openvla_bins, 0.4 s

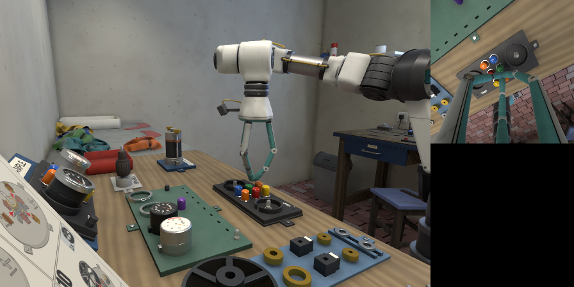R 97 84 667, -1 98 20, 57 -16 81, 0, tips 0 -5 199, 5 3 200, -4 3 200. Camera 1126, 1 -98 -20

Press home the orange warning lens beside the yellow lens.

134 148 135 128 128 128 1 128 127 128 129 128 129 127 128 129
